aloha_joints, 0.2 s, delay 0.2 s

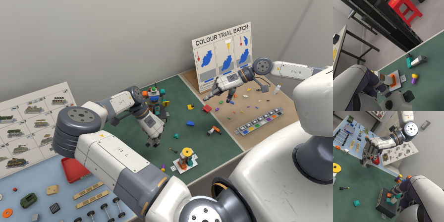R joints 52 71 -66 114 -70 42 133, 466 -198 233, 9 24 -97, 32 91 26, 71, tips 15 -12 123, 15 104 124, 6 43 74, -10 40 66, -22 39 60. L joints 91 26 -123 81 -42 70 47, 471 106 138, 5 -17 -98, 96 29 0, 13, tips 15 -26 124, 16 -64 126, 7 -45 62, -10 -42 56, -22 -42 51. Torso joints 804. Base. Camera 40 340 960, 51 -34 -79, -50 -87 5
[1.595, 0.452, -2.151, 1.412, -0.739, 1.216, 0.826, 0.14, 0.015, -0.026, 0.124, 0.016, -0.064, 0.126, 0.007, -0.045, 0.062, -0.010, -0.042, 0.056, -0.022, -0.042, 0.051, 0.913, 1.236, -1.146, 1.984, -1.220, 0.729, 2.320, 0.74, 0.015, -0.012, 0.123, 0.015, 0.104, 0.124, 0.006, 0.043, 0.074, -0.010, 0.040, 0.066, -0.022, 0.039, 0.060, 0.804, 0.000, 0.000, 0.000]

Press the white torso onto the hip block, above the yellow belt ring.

[1.677, 0.367, -2.119, 1.631, -0.759, 1.176, 0.953, 0.00, 0.016, -0.042, 0.120, 0.018, -0.048, 0.121, 0.007, -0.045, 0.063, -0.010, -0.044, 0.055, -0.021, -0.042, 0.051, 0.912, 1.236, -1.146, 1.984, -1.219, 0.728, 2.319, 0.74, 0.015, -0.012, 0.123, 0.015, 0.105, 0.124, 0.006, 0.043, 0.074, -0.010, 0.040, 0.066, -0.021, 0.039, 0.060, 0.804, 0.000, 0.000, 0.000]
